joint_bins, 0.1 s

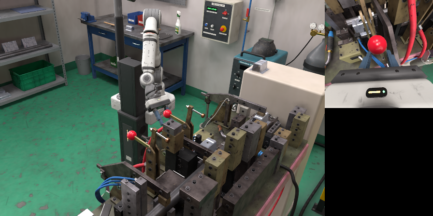R joints 146 13 123 -92 -28 -114, -338 -393 1176, -25 -73 -64, -95 32 0, 44. Torso joints 602. Base. Camera -1278 -1061 1933, 69 51 -51, 60 -80 2

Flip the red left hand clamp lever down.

128 128 128 128 128 129 20 128 128 128 128
